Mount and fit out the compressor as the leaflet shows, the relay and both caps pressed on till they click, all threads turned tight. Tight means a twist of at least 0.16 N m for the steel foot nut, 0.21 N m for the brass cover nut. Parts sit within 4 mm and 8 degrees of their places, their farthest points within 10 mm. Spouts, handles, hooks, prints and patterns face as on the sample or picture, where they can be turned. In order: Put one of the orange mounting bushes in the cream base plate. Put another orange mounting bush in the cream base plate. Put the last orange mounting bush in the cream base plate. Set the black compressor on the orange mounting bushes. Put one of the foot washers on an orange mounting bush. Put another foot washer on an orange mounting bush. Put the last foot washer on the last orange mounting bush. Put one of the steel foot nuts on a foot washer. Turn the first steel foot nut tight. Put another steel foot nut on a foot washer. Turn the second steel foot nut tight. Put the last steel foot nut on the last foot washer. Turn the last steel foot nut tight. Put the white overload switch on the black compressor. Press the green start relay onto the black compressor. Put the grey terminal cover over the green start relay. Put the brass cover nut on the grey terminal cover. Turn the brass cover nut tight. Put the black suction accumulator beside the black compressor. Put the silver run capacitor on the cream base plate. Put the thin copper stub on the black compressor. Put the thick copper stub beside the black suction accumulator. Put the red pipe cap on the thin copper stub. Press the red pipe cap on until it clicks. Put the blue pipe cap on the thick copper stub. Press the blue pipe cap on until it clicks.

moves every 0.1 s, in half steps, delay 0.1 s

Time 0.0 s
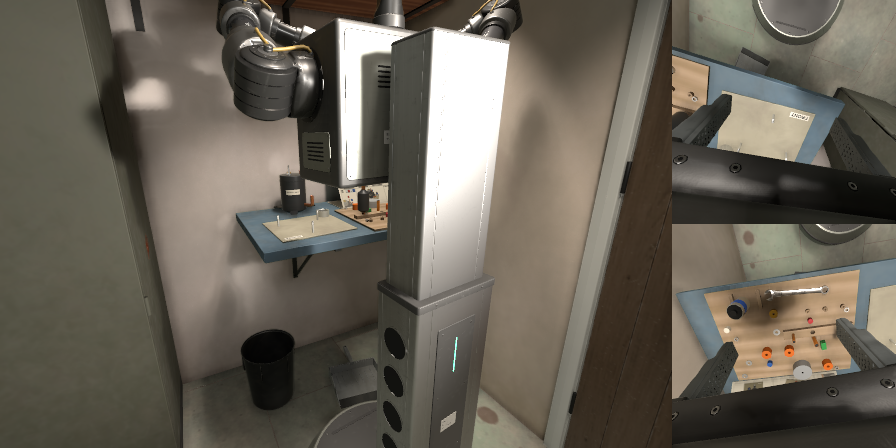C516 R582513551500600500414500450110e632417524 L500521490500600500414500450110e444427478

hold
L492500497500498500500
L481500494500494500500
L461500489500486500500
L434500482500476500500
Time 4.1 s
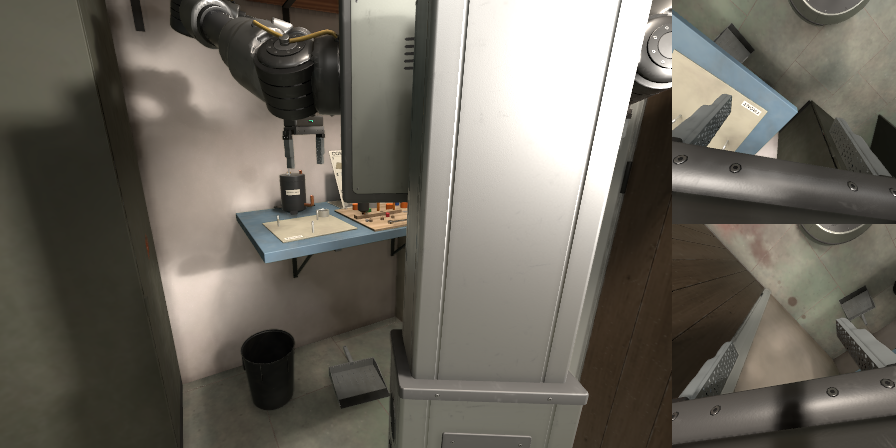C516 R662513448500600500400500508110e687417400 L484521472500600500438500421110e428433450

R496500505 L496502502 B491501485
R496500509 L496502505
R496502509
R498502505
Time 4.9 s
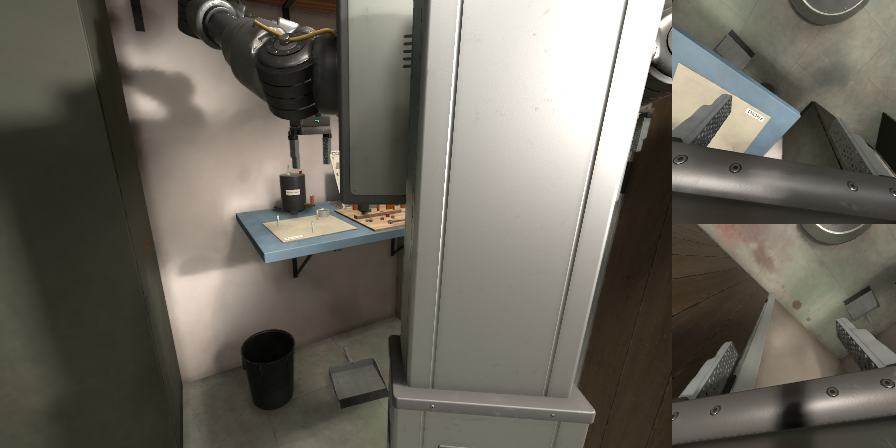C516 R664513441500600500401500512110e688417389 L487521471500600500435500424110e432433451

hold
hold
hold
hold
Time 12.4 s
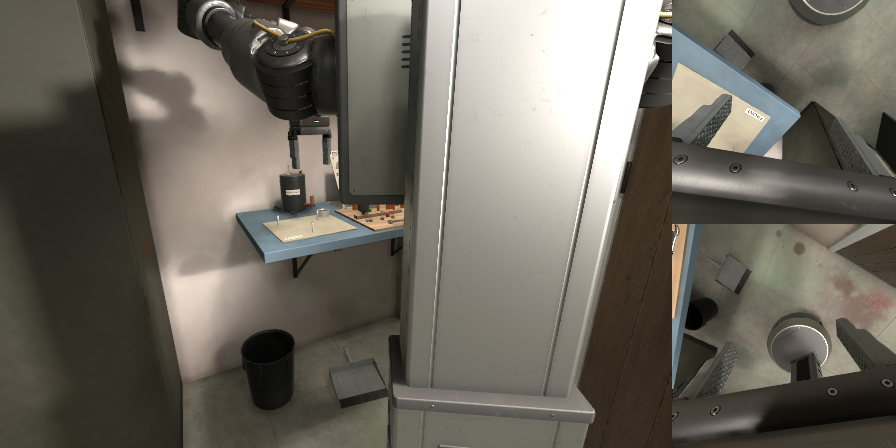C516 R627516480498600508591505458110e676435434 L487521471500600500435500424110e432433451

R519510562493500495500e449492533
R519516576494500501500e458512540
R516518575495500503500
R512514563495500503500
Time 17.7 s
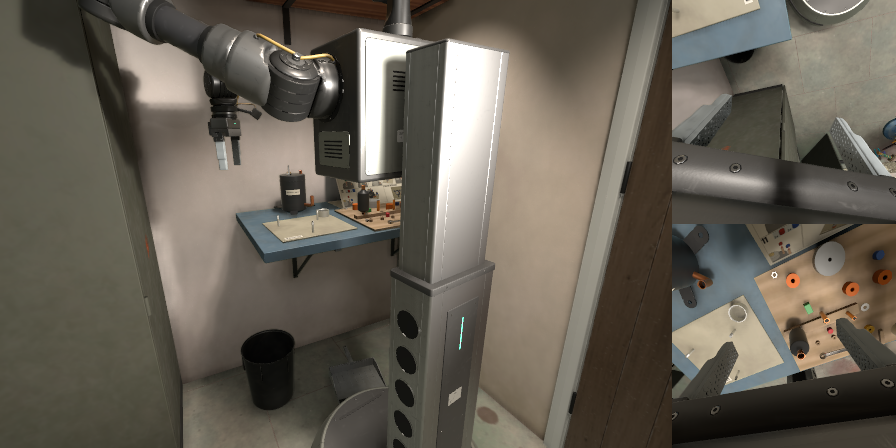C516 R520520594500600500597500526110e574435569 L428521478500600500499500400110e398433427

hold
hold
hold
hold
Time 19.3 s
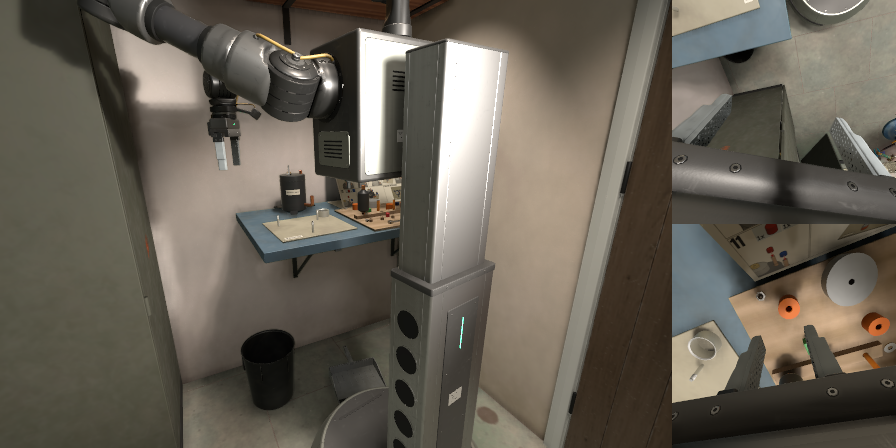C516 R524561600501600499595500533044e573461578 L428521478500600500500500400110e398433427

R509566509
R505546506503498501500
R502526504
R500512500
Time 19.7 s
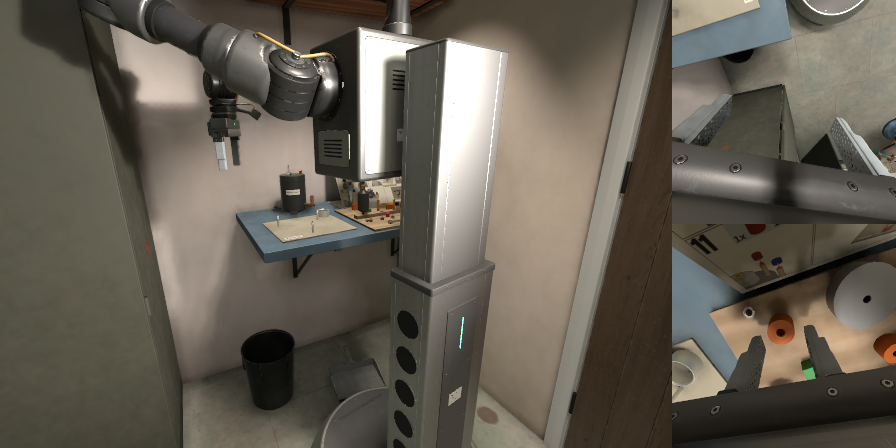C516 R525574602500600500594500534044e573472579 L428521478500600500500500400110e398433427

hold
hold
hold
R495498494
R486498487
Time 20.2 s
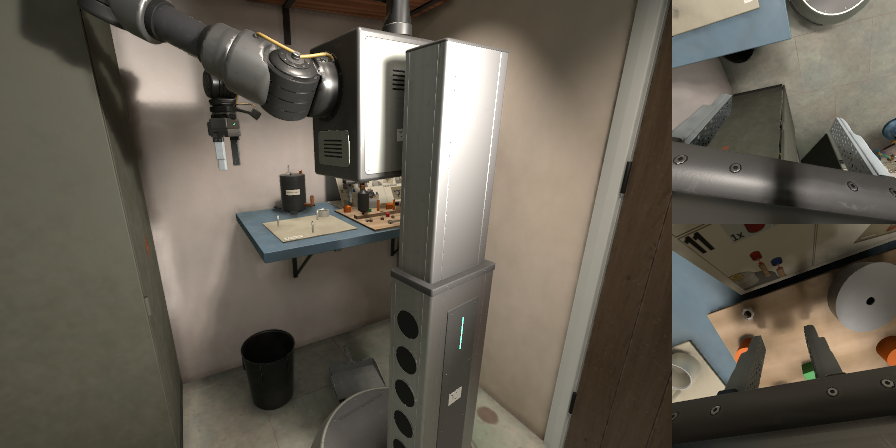C516 R525575602500600500594500534044e573473579 L428521478500600500500500400110e398433427

R473498473500498500500
R465500462
R463500458
R466498464
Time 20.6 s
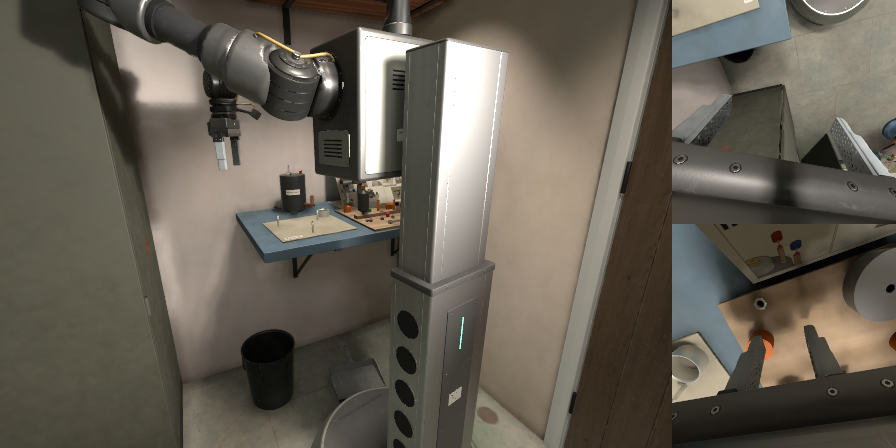C516 R521575597500600500594500535044e570474578 L428521478500600500500500400110e398433427

R476498476
R486500485
R494500492
hold
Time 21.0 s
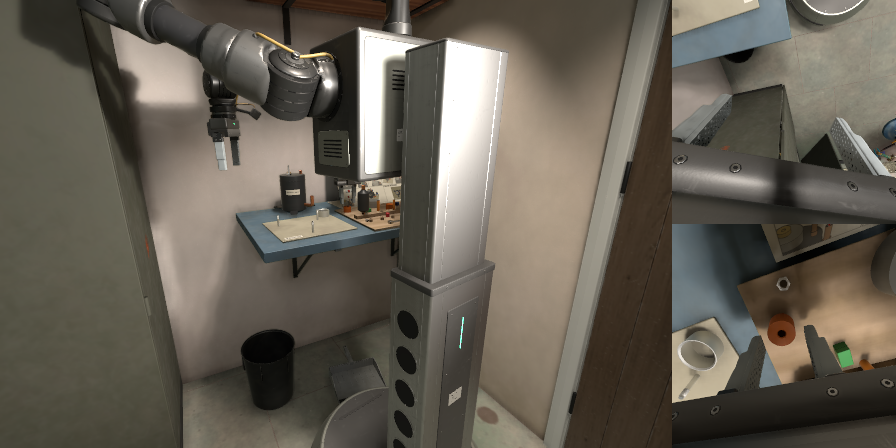C516 R515575591500600500594500535044e566474577 L428521478500600500500500400110e398433427

hold
hold
R500508500
R500518500
R500532500
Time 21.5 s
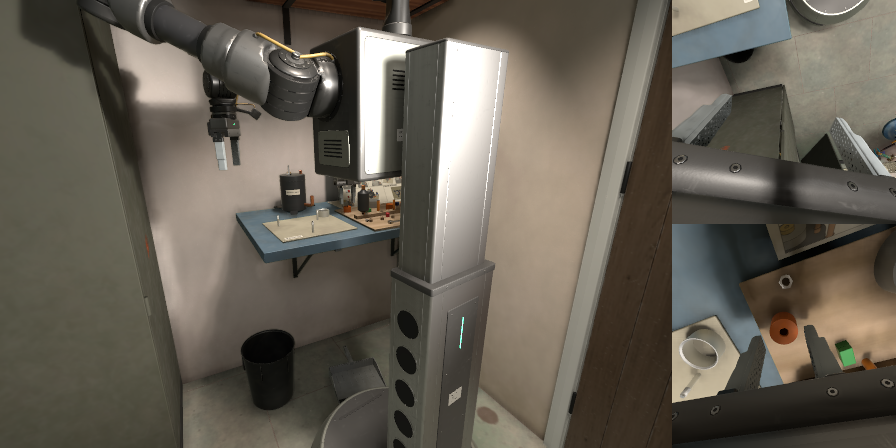C516 R515575591500600500594500535044e566474577 L428521478500600500500500400110e398433427

R500536500
R500530500
R500520500500500500500
hold
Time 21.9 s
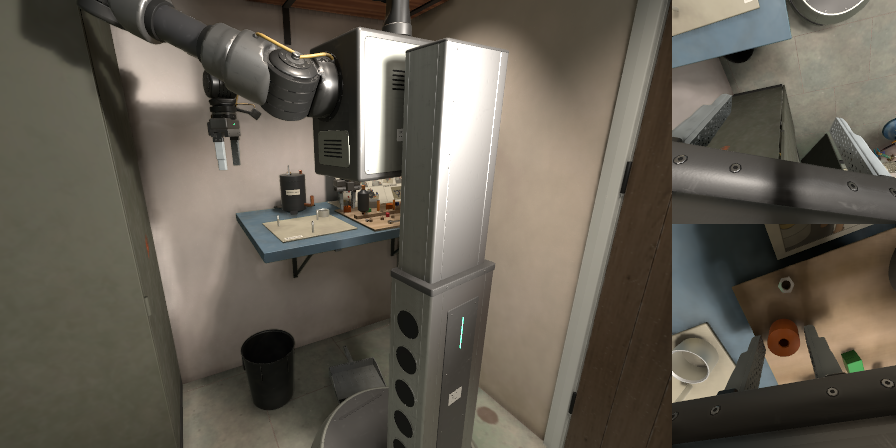C516 R515582591500600500594500535044e565479577 L428521478500600500500500400110e398433427

R500502500
hold
R500500500500500500496
hold
hold
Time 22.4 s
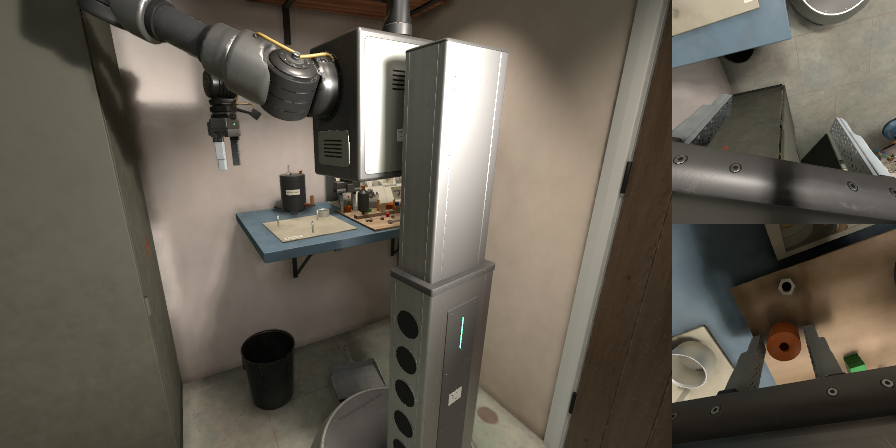C516 R515583591500600500594500535044e564480577 L428521478500600500500500400110e398433427

R502500499500500500496
hold
R500500500500500500496
hold
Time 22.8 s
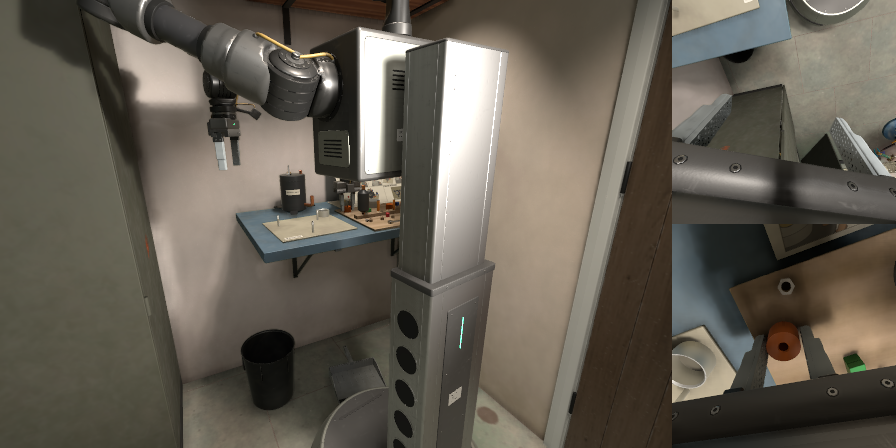C516 R515583591500600500594500535036e565480577 L428521478500600500500500400110e398433427

R500500500500500500496
hold
R500500500500500500496
R500500500500500500505
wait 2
R499488498
R497478495
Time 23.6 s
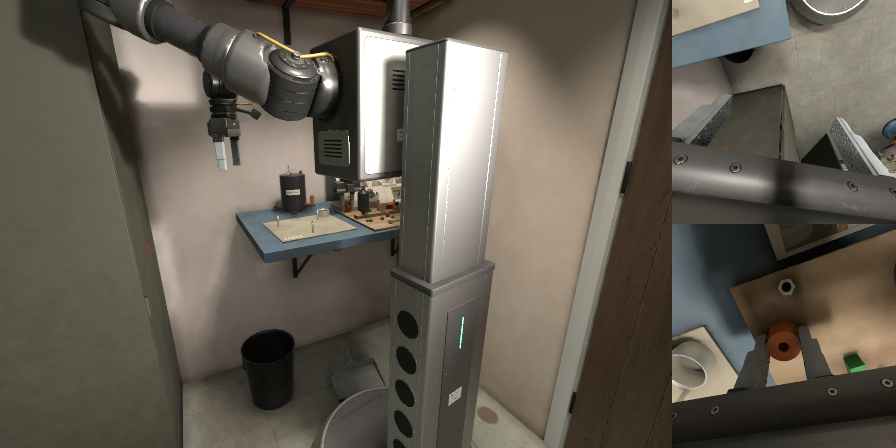C516 R515583591500600500594500535032e564480577 L428521478500600500500500400110e398433427

R491472482
R484472465
R472478440e479480495 Le502500499
R461484419
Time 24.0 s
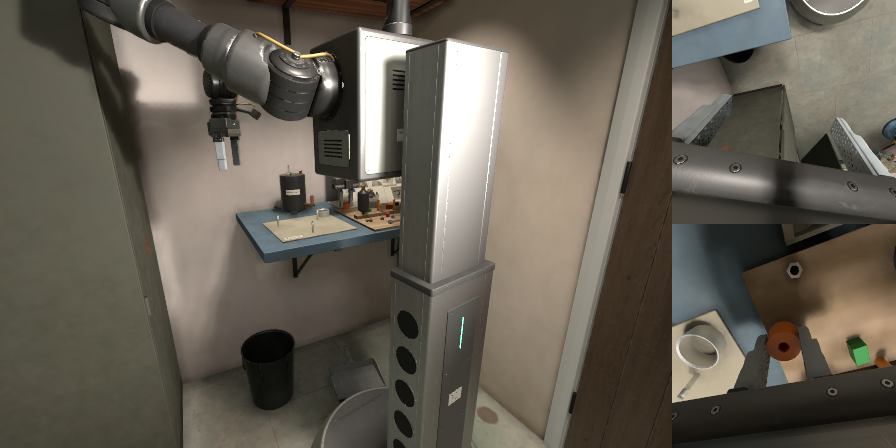C516 R513578588500600500594500535032e565477577 L428521478500600500500500400110e398433427

R453486405
R449484396
R449486391
R448486390
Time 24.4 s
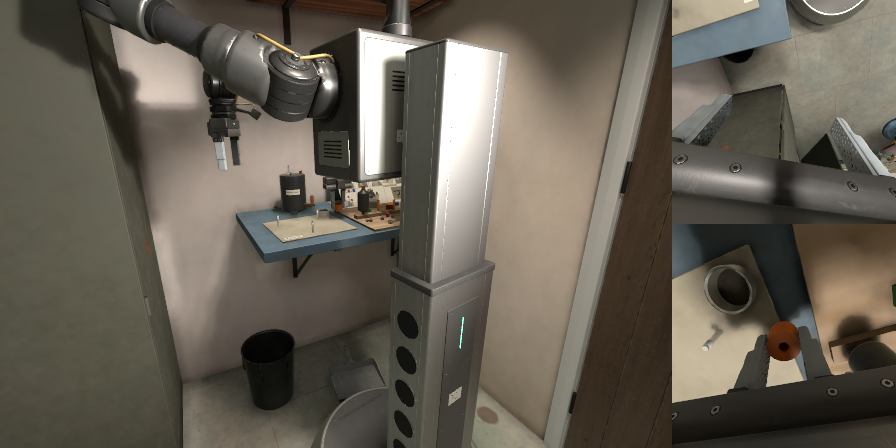C516 R504575570500600500594500535032e557474574 L428521478500600500500500400110e398432427

R448486390
R446484391e426492462
R447484392
R450486398
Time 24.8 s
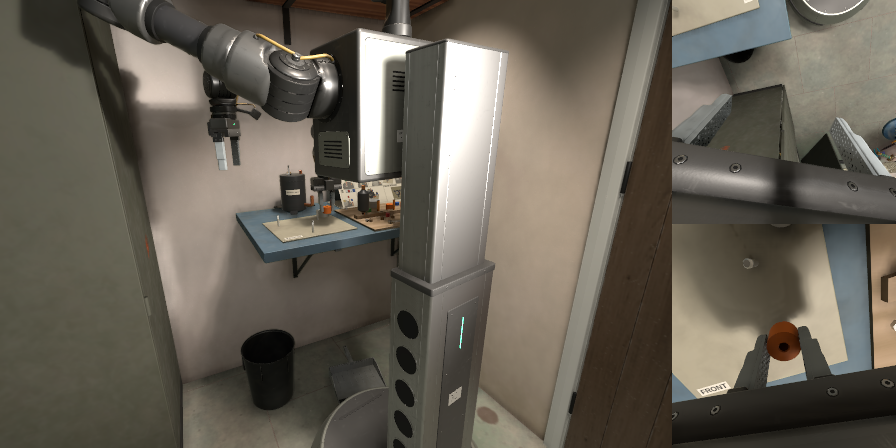C516 R492571544500600500594500535032e543474568 L428521478500600500500500400110e398433427

R457488407
R462490423
R472494440
R480500456
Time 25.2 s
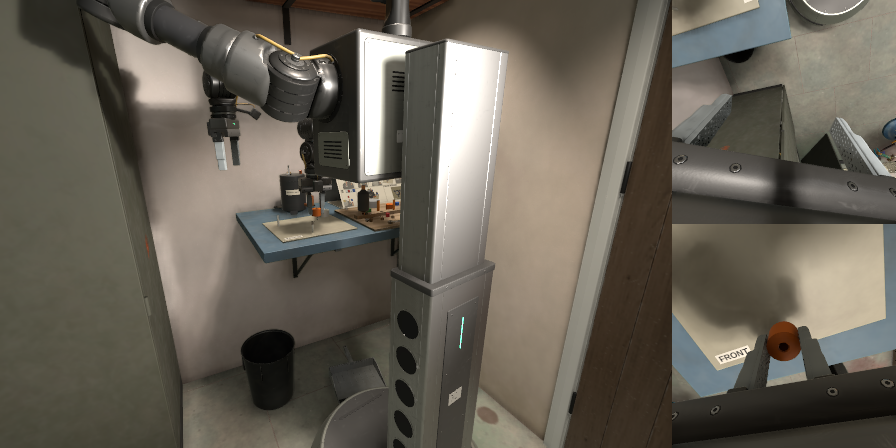C516 R483569527500600500594500535032e530474559 L428521478500600500500500400110e399433427

R490508476
R495512489
hold
R500504500
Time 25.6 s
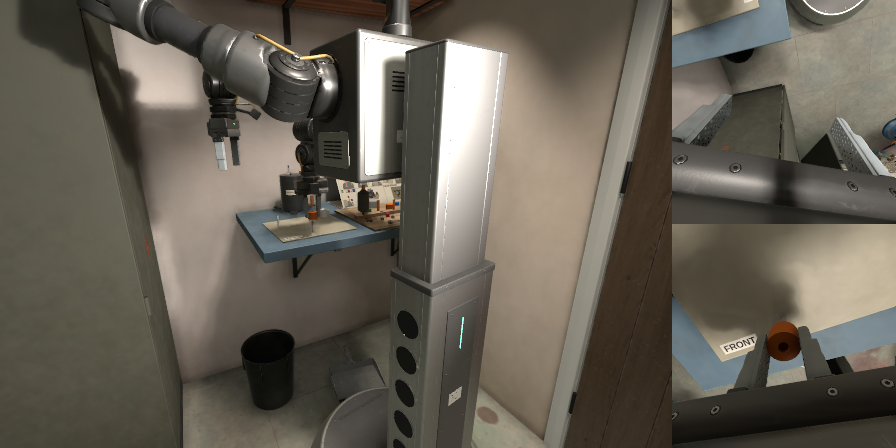C516 R481571522500600500594500535032e525476555 L428521478500600500500500400110e399433427

hold
hold
hold
R501504502
R501508502
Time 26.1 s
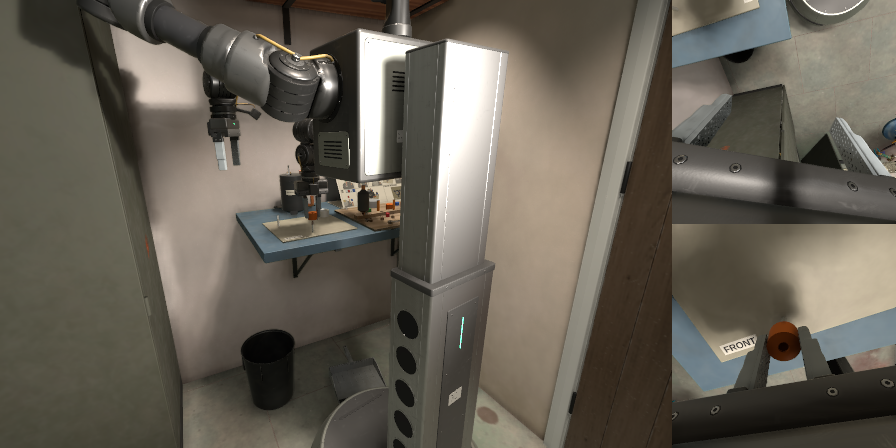C516 R481571522500600500594500535032e525476555 L428521478500600500500500400110e399433427

R500514500
R500516500
R500524500
R500532500
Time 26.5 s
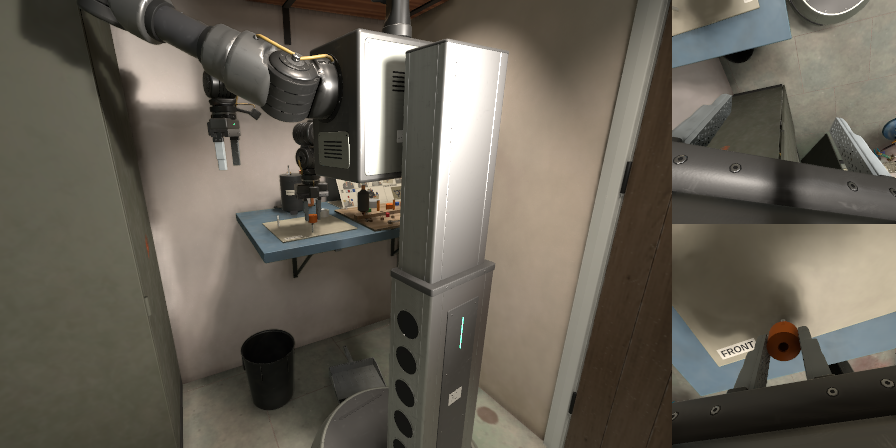C516 R481573522500600500594500535032e525478554 L428521478500600500500500400110e399433427

R500540500
R500540500
R500530500
R500520500
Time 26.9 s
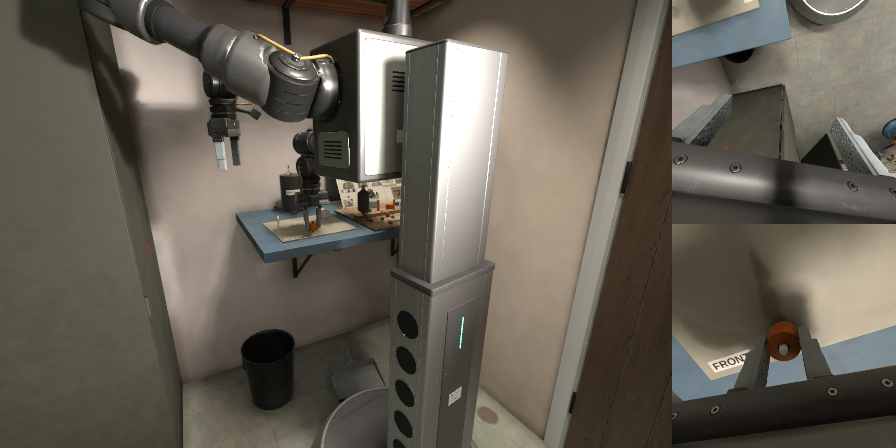C516 R481582522500600500594500535032e525484554 L428521478500600500500500400110e399433427

hold
hold
hold
R500500500500500500510
R500500500500500500508
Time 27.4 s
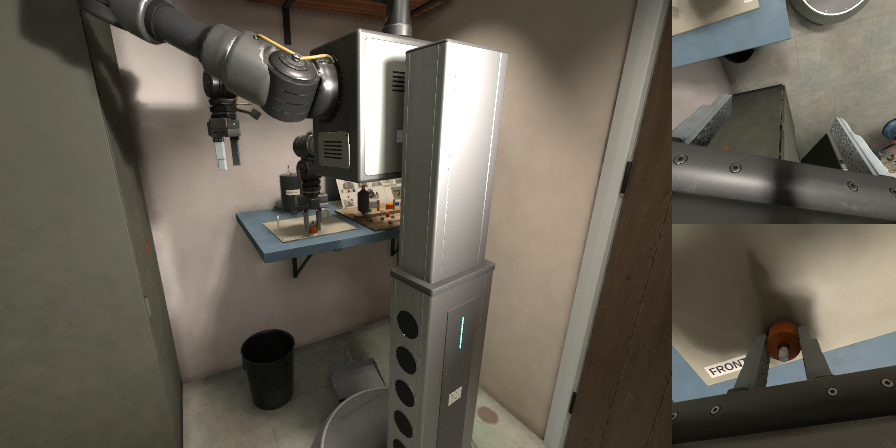C516 R481583522500600500594500535032e524486553 L428521478500600500500500400110e399433427

hold
R502500499
hold
hold
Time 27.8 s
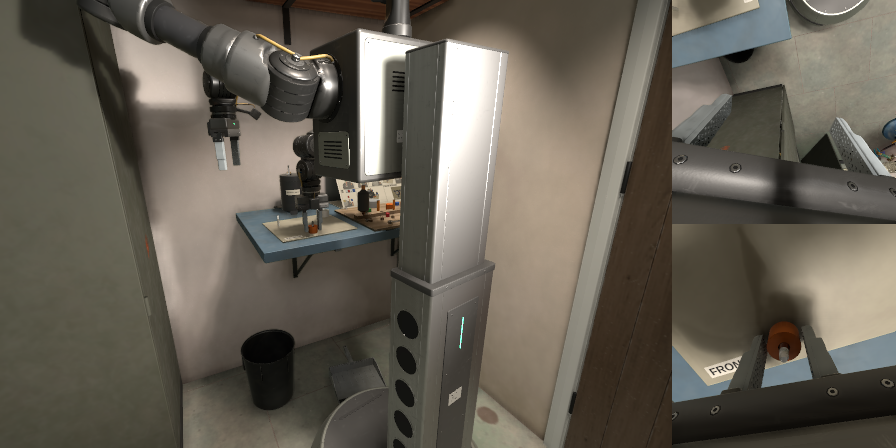C516 R481583522500600500594500535040e524486553 L428521478500600500500500400110e399433427

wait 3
R500486500
R501470502
R504450512e505458511
R508438525500500500505e516444519
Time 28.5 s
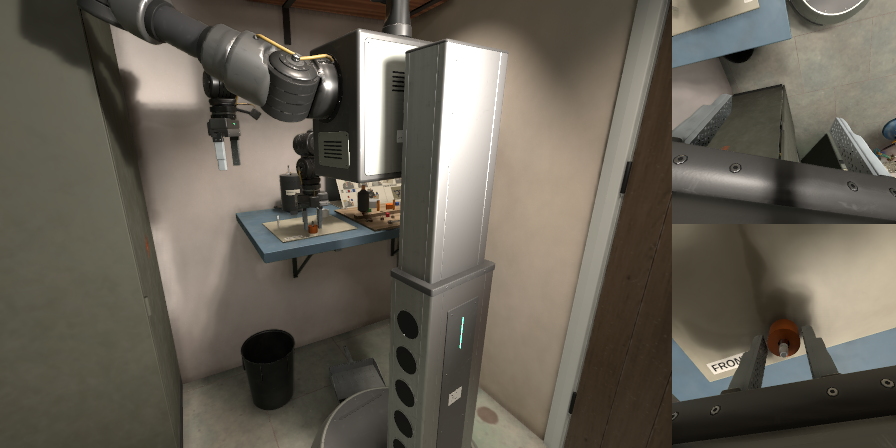C516 R481581522500600500594500535040e525484554 L428521478500600500500500400110e399433427

R514442545e530450527
R520458566
R530482593
R534496613
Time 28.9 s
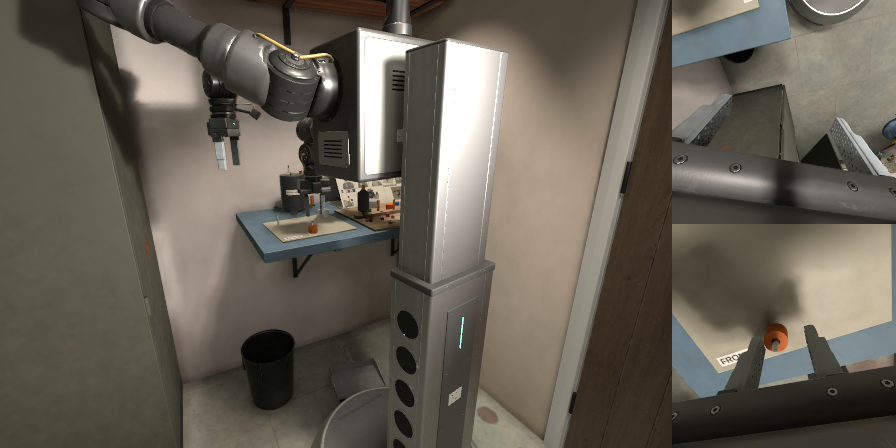C516 R484570530500600500594500535045e530474559 L428521477500600500500500400110e398432427

R538506622
R540506621
R548506619
R557506615
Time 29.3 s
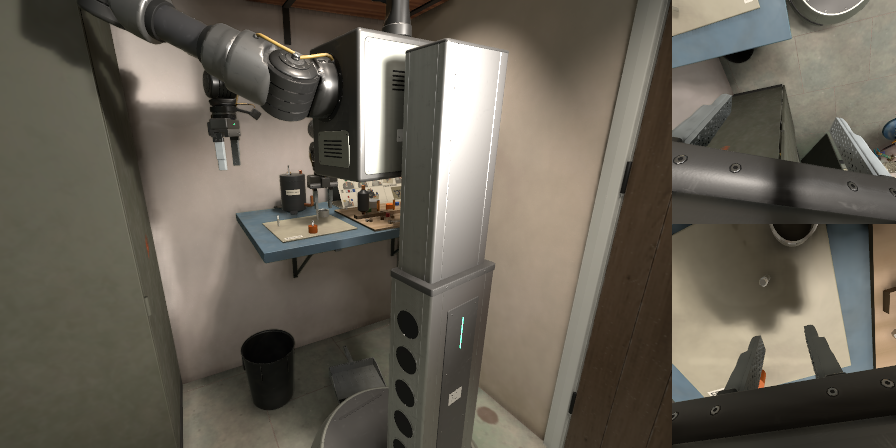C516 R491570554500600500594500535045e543473568 L428521478500600500500500400110e398432427

R569506608e570490531
R580506598
R592506587
R604506575
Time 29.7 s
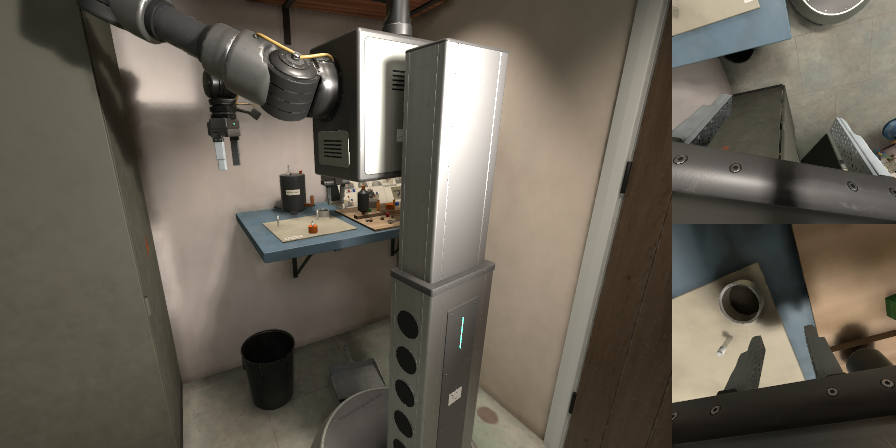C516 R504571576500600500594500535045e558472574 L428521478500600500500500400110e398432427

R613506559
R620506549
R625506537e609492511
R624506531e608490505
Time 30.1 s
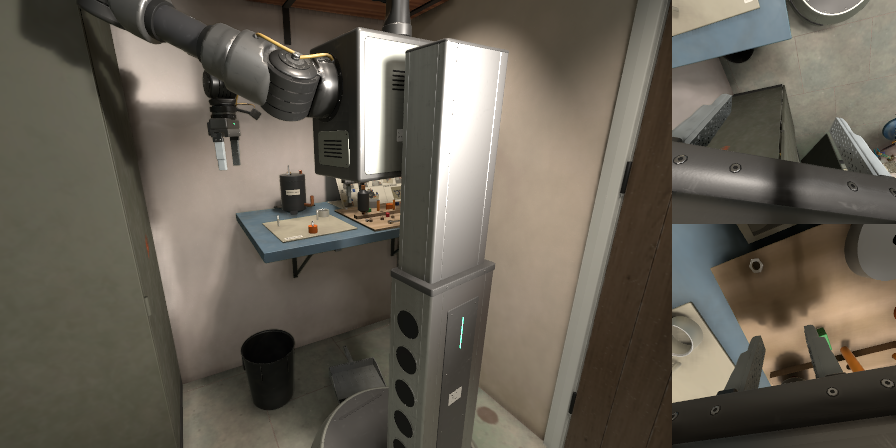C516 R527573589500600500594500535045e578472580 L428521478500600500500500400110e398432427

R621504525e606494500
R611502524e603512494
R593504519e583516491
R576506517
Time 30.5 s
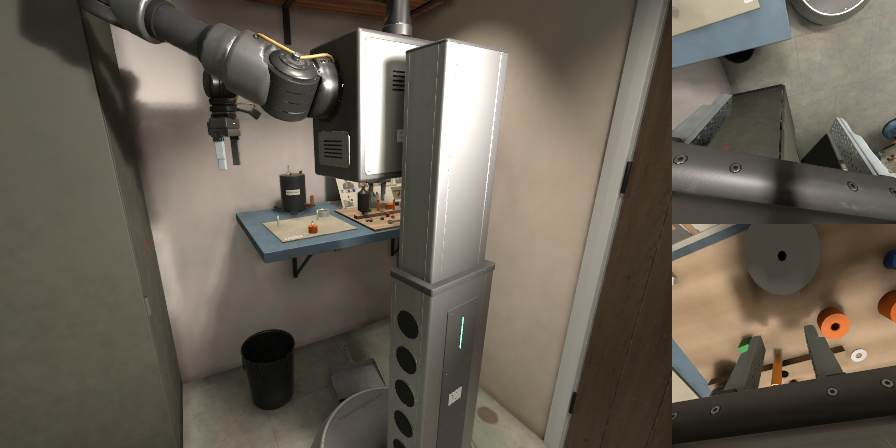C516 R548573595500600500594500535045e600471580 L428521478500600500500500400110e398432427

R548502511
R530500505
R513500503
hold
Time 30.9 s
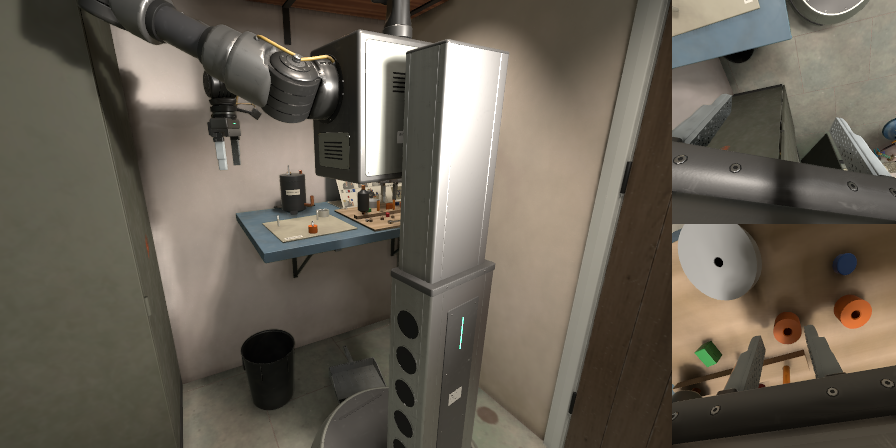C516 R562574598500600500594500535045e610472578 L428521478500600500500500400110e399433426

hold
hold
R500508500
R500518500
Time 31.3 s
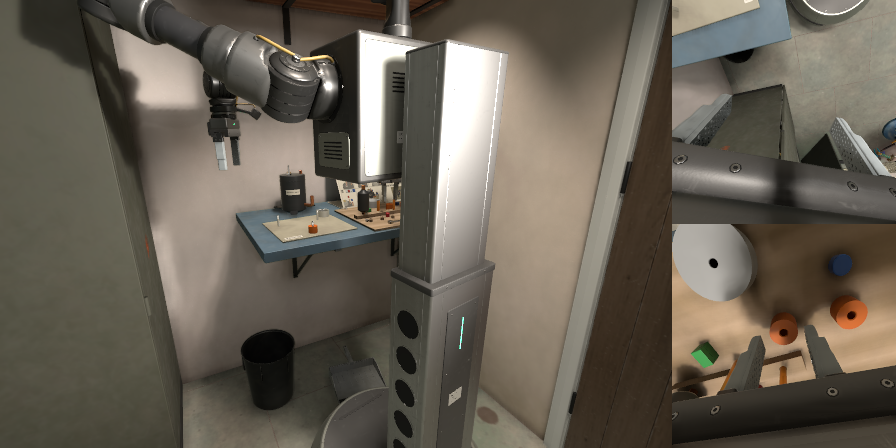C516 R563575598500600500594500535045e611472578 L428521478500600500500500400110e399433427

R499528498
R500534500
R500530500
R500522500
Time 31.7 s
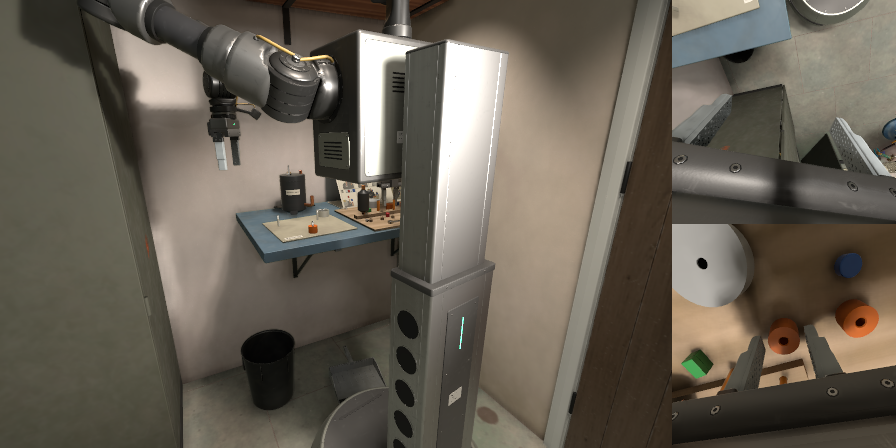C516 R563580598500600500594500535045e610475578 L428521478500600500500500400110e399433427

hold
hold
hold
R500500500500500500496
hold
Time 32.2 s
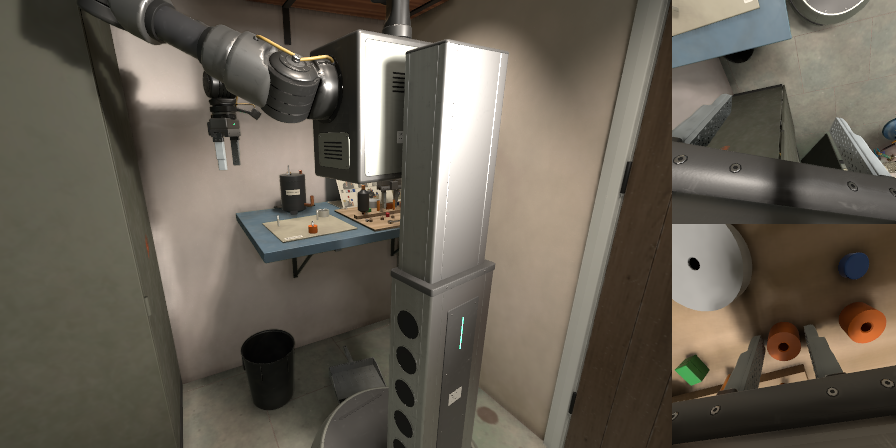C516 R563582598500600500594500535045e609477579 L428521478500600500500500400110e399433427

R500500500500500500496
hold
R499500498500500500496
hold
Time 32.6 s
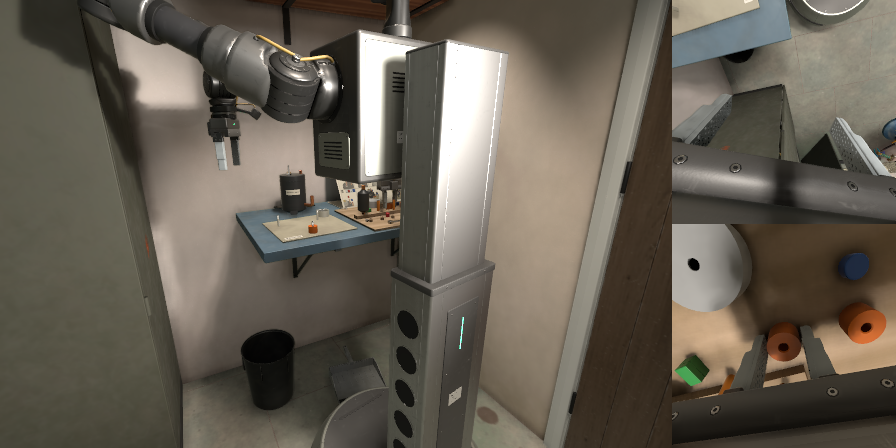C516 R563582598500600500594500535037e609477579 L428521478500600500500500400110e399433427

R500500500500500500496
hold
R500500500500500500496
hold
R500500500500500500505
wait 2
R500488500
R499472498
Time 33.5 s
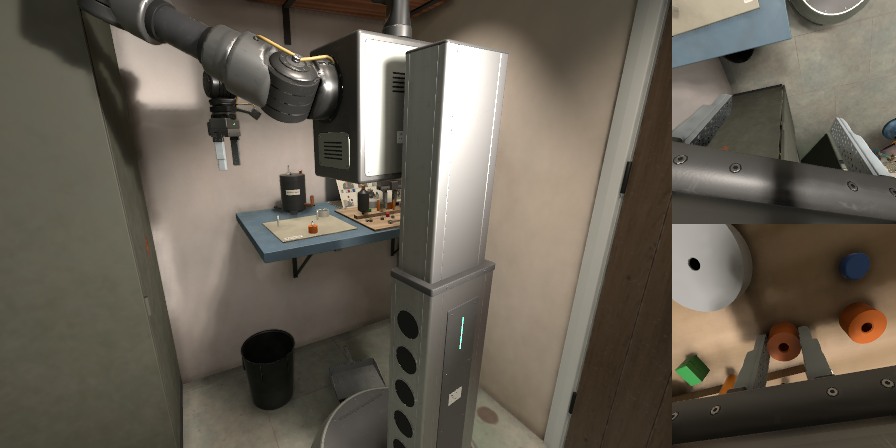C516 R563582598500600500594500535032e609477579 L428521478500600500500500400110e399433427

R491450496
R482434491
R462434483
R442450476
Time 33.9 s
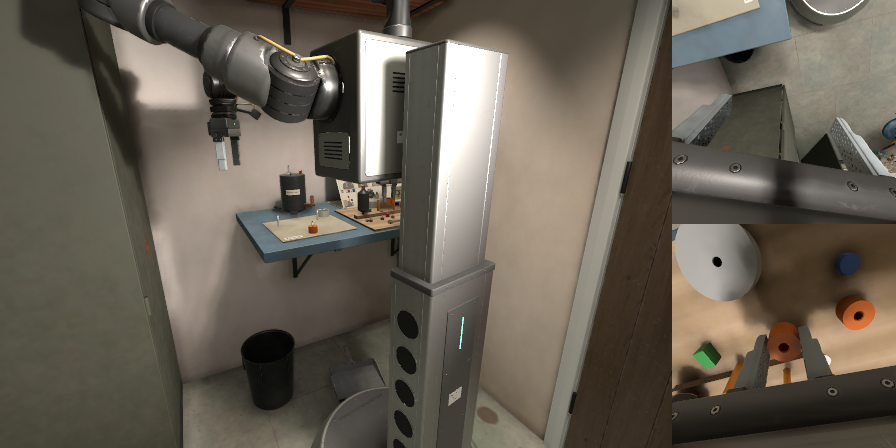C516 R561574597500600500594500535032e610472578 L428521478500600500500500400110e399433427

R417472466e433480510
R400488459e415490510
R388498452e395498507
R384504450
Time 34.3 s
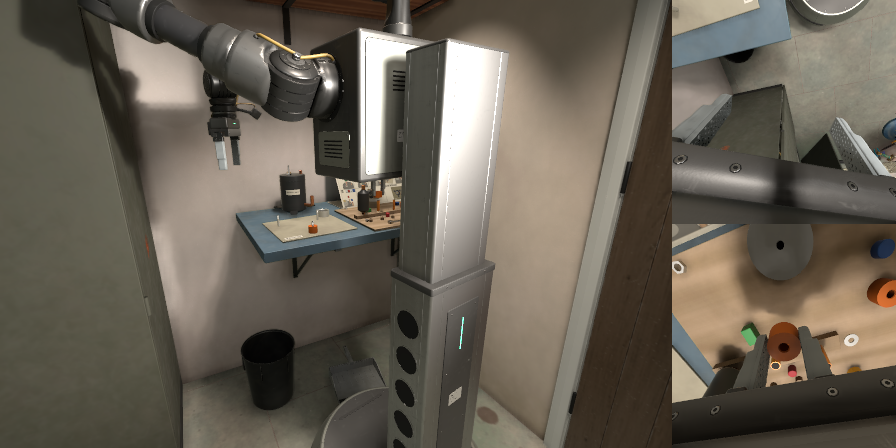C516 R546566591500600500594500535032e598468580 L428521478500600500500500400110e398432427

R384502450
R387504450
R386502453
R385504451
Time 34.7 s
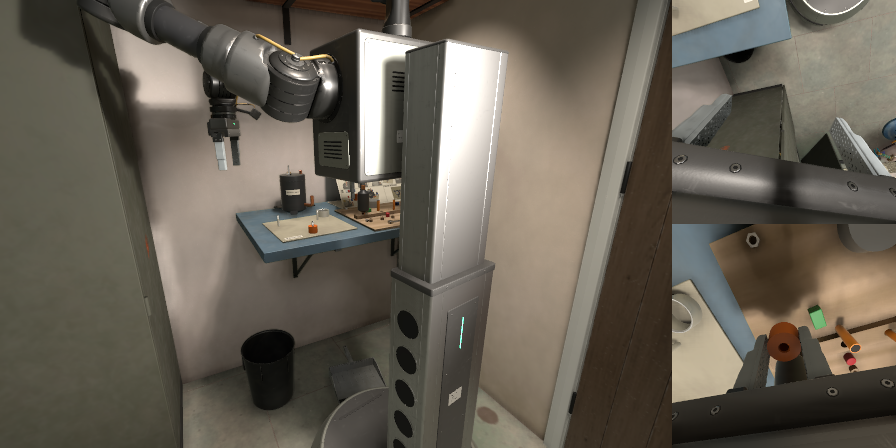C516 R523567581500600500594500535032e576470579 L428521478500600500500500400110e399433427

R383502452e390506469
R388504452e389508460
R399502457e402506458
R413502462
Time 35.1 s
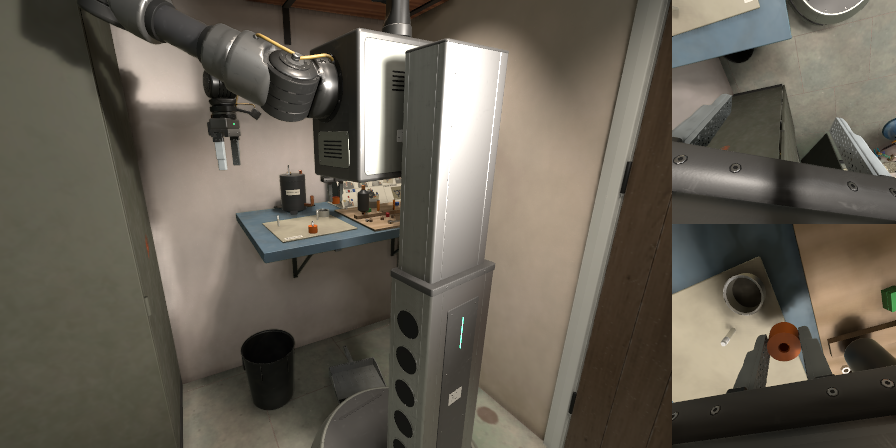C516 R502568572500600500594500535032e554472573 L428521478500600500500500400110e398432427

R433502471
R451506480
R472510490
R488514495
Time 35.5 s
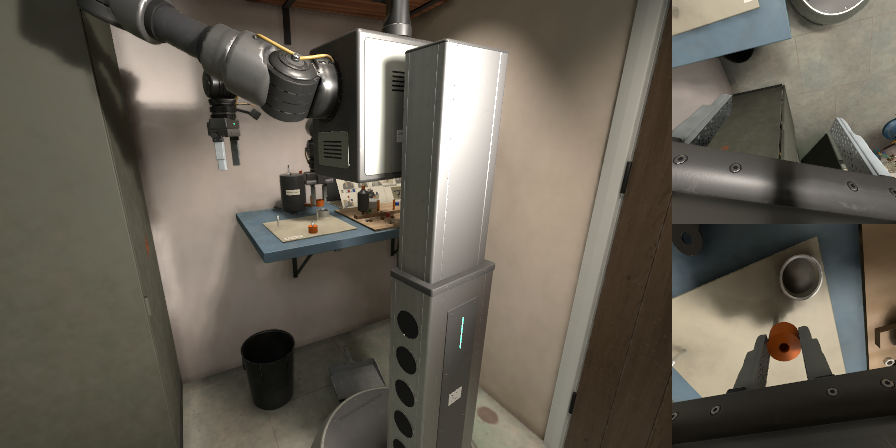C516 R484569564500600500594500535032e540474566 L428521478500600500500500400110e398433427

R499512498
hold
hold
hold
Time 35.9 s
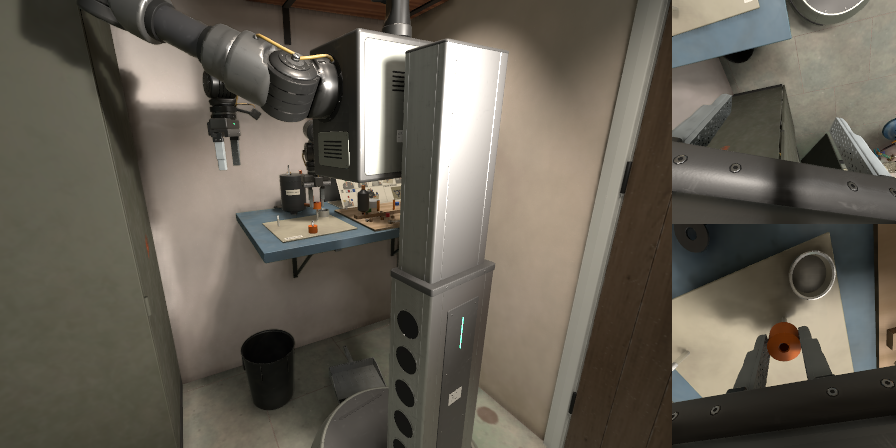C516 R483571564500600500594500535032e538475565 L428521478500600500500500400110e398433427

hold
R498504501
R498508501
R500512500
R500516500
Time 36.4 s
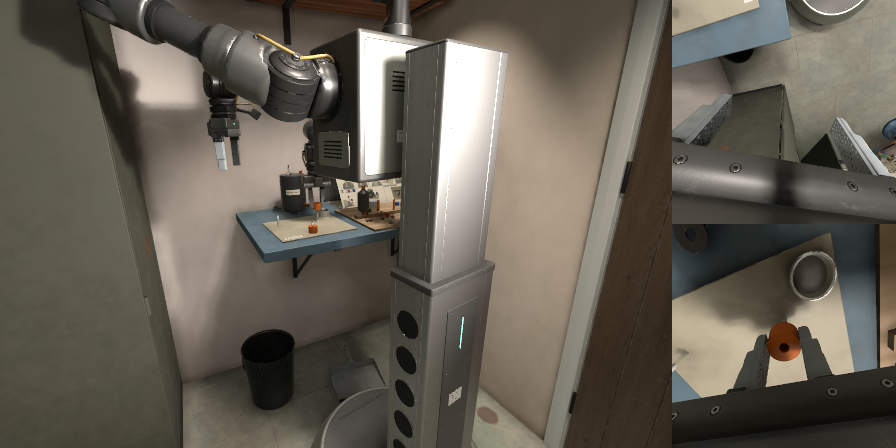C516 R483572564500600500594500535032e538476565 L428521478500600500500500400110e398433427

R500526500
R500534500
R500538500
R500538500
